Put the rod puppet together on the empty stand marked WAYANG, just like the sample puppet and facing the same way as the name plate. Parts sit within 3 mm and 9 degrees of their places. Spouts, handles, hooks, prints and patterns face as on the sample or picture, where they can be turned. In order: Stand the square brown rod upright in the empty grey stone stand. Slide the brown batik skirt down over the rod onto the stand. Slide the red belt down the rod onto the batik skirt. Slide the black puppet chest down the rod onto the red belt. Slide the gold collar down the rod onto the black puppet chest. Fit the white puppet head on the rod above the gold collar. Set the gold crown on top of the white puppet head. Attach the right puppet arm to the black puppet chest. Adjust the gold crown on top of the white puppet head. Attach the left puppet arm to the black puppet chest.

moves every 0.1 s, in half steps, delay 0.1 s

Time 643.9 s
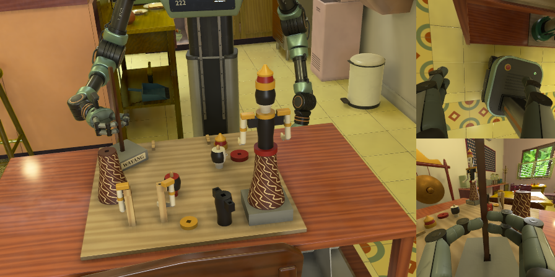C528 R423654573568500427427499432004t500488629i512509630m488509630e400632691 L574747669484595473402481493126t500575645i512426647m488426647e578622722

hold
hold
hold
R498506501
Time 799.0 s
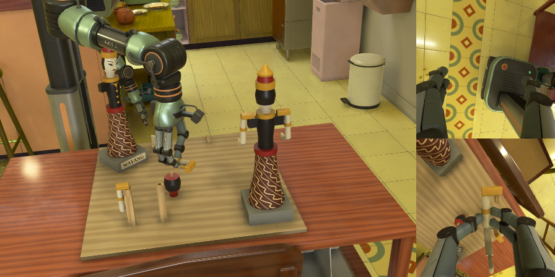C528 R472633486500600500453500412009t500488645i512515646m488513646e412559536 L412735759529595487518481403126t500575645i512426647m488426647e359609757

R515486521502484499500
R507494512502492499500
hold
hold
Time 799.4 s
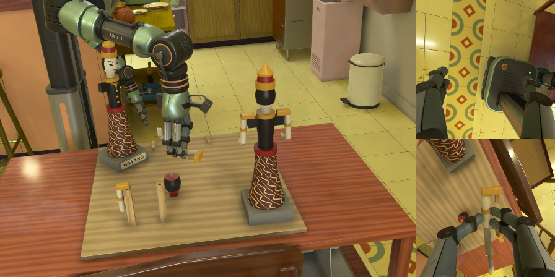C528 R476630491500600500465500406009t500488645i512515646m488513646e412556535 L412735759529595487518482403126t500575645i512426647m488426647e359609757

hold
B501502498
B505506494
B511514487
B517521480
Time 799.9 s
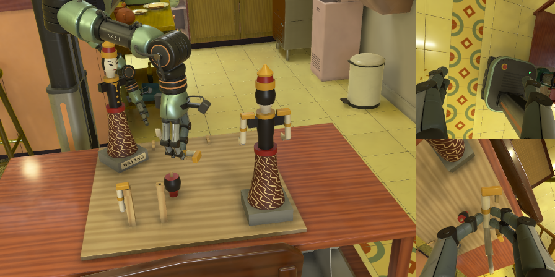C528 R475630491500600500464500407009t500488645i512515646m488513646e411556536 L413734759529595487517482403126t500575645i512426647m488426647e360609758

B523529473
B528534467
B533540461
B538545455
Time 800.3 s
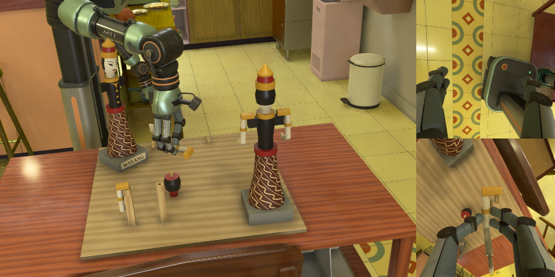C528 R469630497500600500456500410009t500488645i512515646m488513646e410556545 L430734770528595485509481402126t500575645i512426647m488426647e375609770

B541549451
B544552448
B546555445
B547555445
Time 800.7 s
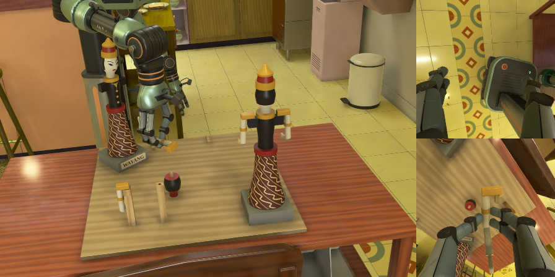C528 R461630507500600500444500417009t500488645i512515646m488513646e409556563 L461734783525595481495481402126t500575645i512426647m488426647e405609790

B549557443
B548557443
B546555445
B544552448
